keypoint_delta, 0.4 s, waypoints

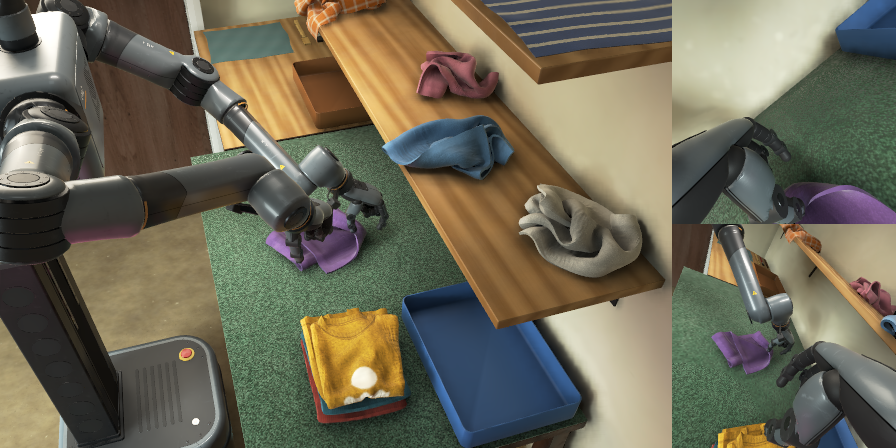R -68 797 803, -1 100 0, 40 0 92, 25, tips 17 18 123, 26 75 125, 6 44 75, -13 41 66. L 57 1027 1101, 0 100 0, -96 0 -27, 29, tips 17 -15 124, 26 -78 125, 6 -43 75, -13 -40 67. Base. Camera 1070, -1 68 73, 100 2 0

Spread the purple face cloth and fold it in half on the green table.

R500500500502500505498500496t500500500i500500500m500500500r500500499 L496455519505500502497500496t500501500i500500500m500500500r500500500 B500500500
